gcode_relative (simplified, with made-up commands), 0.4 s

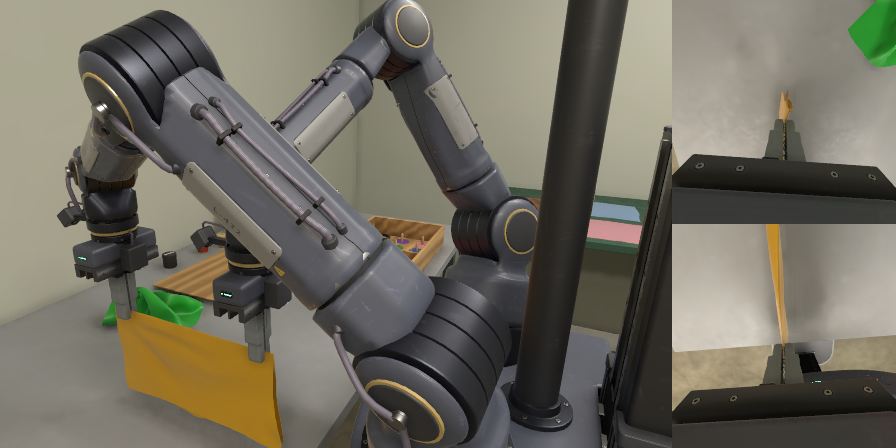R 311 115 166, 0 0 -100, 0 -100 0, 2. L 562 114 167, 0 -1 -100, 0 -100 1, 2. Base. Camera -12 549 510, 42 -86 -30, -90 -44 1

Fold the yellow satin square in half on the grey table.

T1 G91 G1 X0.0 Y0.0 Z0.0 A0.0 B0.0 C0.0 S3.1
T2 G91 G1 X0.3 Y-0.3 Z-0.4 A0.0 B0.0 C0.0 S2.9
